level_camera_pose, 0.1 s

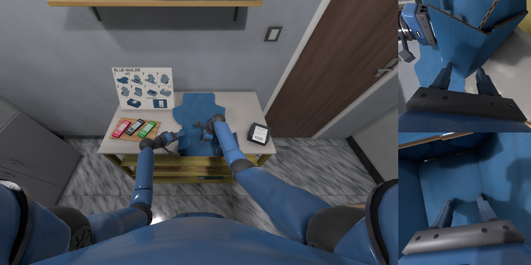R 12 804 501, -42 91 -1, -2 0 100, 56. L -123 742 494, 62 51 60, -63 77 -1, 57. Base. Head 0 55. Camera 1628, 0 82 57, 100 0 0
R503701375458591499498500600056 L469685373562551560437577499057 B500500500 E500500

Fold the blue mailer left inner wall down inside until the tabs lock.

R507695375465593499498500600074 L469686374561552560436577499056
